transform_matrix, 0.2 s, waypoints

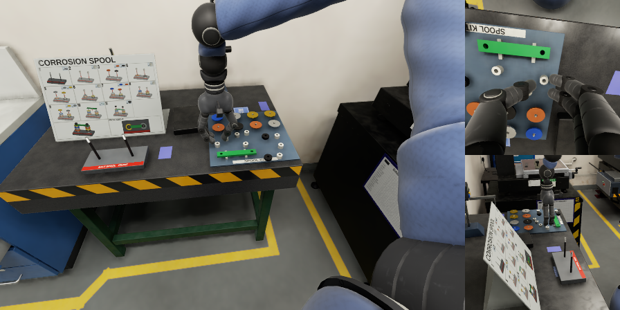R 704 -212 58, 0 0 -100, 23 97 0, 23, tips 0 -23 176, 15 22 178, -15 22 178. Base. Camera 132 -36 532, 67 -27 -69, -38 -93 0
matrix: -0.974 0.227 -0.001 0.704 0.227 0.974 0.001 -0.212 0.001 0.000 -1.000 0.058; gripper: 0.023; thumb: 0.000 -0.023 0.176; index: 0.015 0.022 0.178; middle: -0.015 0.022 0.178
base: 0.000 0.000 0.000

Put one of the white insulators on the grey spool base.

matrix: -0.974 0.227 -0.001 0.704 0.227 0.974 0.001 -0.212 0.001 0.000 -1.000 0.050
base: 0.000 0.000 -0.001
